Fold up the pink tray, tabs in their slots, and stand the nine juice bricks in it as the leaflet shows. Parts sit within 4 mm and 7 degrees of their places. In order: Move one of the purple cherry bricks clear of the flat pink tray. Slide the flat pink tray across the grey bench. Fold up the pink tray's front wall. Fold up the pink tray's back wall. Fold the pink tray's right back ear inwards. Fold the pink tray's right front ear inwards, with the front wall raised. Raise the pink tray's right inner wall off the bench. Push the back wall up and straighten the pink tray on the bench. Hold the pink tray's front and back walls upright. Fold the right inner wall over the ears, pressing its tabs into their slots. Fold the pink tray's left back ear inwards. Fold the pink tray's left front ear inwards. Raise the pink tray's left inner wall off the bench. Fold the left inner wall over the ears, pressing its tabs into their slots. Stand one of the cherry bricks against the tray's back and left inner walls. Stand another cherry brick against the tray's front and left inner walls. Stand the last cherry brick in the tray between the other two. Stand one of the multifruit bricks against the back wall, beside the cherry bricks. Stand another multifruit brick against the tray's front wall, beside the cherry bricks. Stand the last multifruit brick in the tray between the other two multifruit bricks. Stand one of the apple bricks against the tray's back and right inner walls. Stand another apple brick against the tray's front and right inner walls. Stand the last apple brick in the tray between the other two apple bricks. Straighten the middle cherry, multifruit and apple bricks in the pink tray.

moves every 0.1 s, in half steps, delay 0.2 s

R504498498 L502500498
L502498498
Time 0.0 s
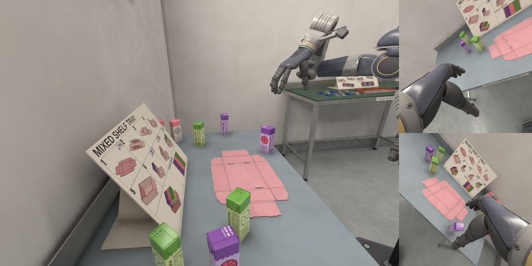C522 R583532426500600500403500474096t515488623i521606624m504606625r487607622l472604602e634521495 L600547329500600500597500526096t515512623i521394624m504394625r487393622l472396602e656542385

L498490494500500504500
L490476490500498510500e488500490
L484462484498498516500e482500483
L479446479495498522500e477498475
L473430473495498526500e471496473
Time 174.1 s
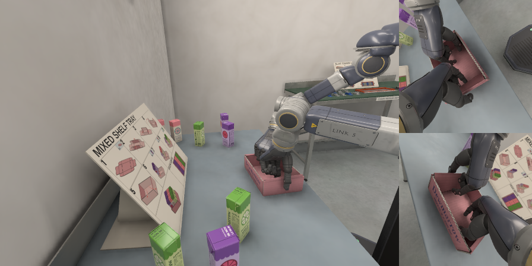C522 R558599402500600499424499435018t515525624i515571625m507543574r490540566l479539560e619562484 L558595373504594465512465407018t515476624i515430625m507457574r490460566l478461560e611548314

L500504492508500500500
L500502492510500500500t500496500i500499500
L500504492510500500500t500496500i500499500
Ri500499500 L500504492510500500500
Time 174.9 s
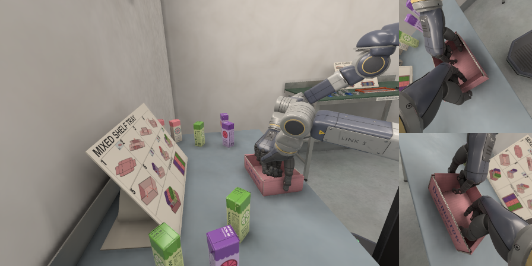C522 R558599402500600499424499435018t515524624i515570625m507543574r490540566l479539560e619562484 L558595371503597475512474404012t515468624i515425625m507457574r490460566l478461560e614551311

L500498494t500497500
L500498494t499497500i500499500
L500498494t499497500
Rt501496501 L500498494t500497500i500500501
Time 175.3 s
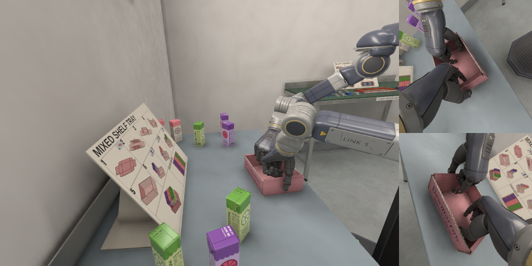C522 R558599402499600499424499435018t515524624i515570626m507543574r490540566l479539560e619562484 L558595371503597475512475404010t515465624i515423625m506456575r490460566l478461560e615551311

Lt500497500
Lt500497500i501500500
Rt501497501 Lt500501500i500502500
Ri500500499 Lt501494498i501509499m500501498r500500499l501500499
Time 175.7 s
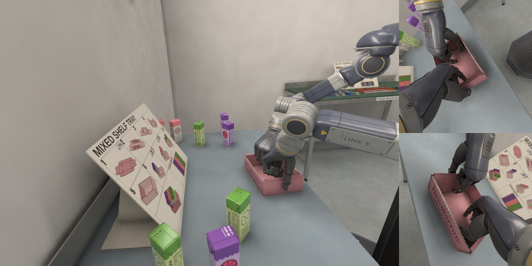C522 R558599402499600499424499435018t515524624i515570626m507543574r490540566l479539560e619562484 L558594370503597475512475404008t515462624i515421626m506456575r490460566l478461560e615551311

Lr500500498l501500498
Lt501494498m500501497
Lt501493498i501509499r500499498
Ri500498500 L500498496t501492497i501510499m500500497l500500499
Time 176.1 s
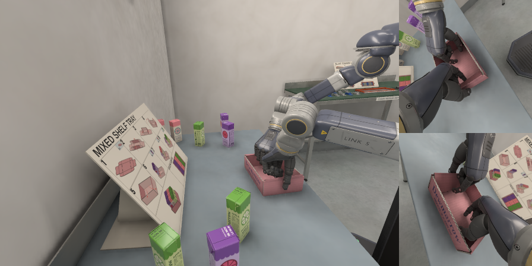C522 R558599402500600499424499435018t515524624i515571625m507543574r490540566l479539560e619562484 L558594370503597475512475404006t515460624i515422625m506456574r490460565l479461559e615551311

Lt501491497i501511499r500499498l500500499
Lt501490496i501512498m500500498l500500498
L500498498t501490496i501514498
Ri500498500 Lt501489496i501515498m500501499r500500499l500499499
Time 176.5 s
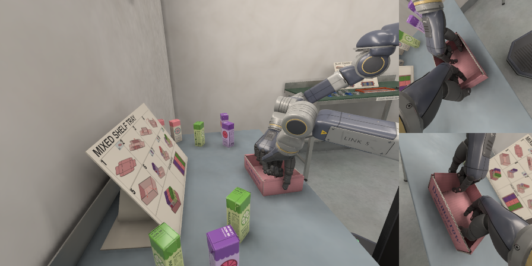C522 R558599402500600500424500435018t515524624i515571625m507543574r490540566l479539560e619562484 L558594370503597475512475404005t515459624i515422626m506456571r490459563l479461557e615551311

Lt501488495i502515497m500501499
Lt501487495i502516497m500500499r500500499
Ri500497500 Lt502485495i502517497m500500499l500500499
Lt502484494i502518497m500500499r500500499
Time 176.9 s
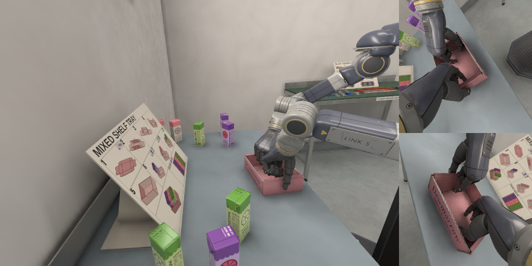C522 R558599402500600500424500435018t515524624i515570625m507543574r490540566l479539560e619562484 L558594370503597475512475404004t515459624i515423625m506456570r490459562l479460556e615551311

Lt502483493i502519496m500500499
L500496500t502483492i502521495m500500499
Lt502482492i502522495m500500499r500499499
L500496500t502481492i503523495m500500499l501500499
